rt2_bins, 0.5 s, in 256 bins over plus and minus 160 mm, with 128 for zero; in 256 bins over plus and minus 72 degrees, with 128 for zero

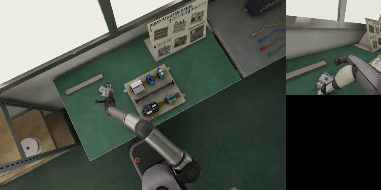R 682 60 74, 58 41 -71, 58 -81 0, 80, tips 13 -7 104, 20 86 105, 5 85 106, -9 34 56. Base. Camera 358 -67 1204, 15 -8 -99, -47 -88 0

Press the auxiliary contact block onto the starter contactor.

0 130 130 122 128 128 126 3 128 128 128 128 128 128 128 128 128 128 128 128 128 128 128
